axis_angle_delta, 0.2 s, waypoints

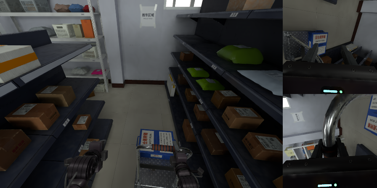R 513 -193 796, 98 1 -20, -20 2 -98, 32. L 453 191 872, 71 0 -70, 70 0 71, 60. Base. Head 0 34. Camera 140 1 1424, 82 0 -57, 0 -100 0

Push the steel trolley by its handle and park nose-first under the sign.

right position: 0.1 -0.3 0.0; rotation: -0.06 -0.60 -0.80 0.6; gripper: 0.0
left position: 0.0 0.0 0.0
base: 5.6 -0.6 -0.1
head: 0.0 0.1
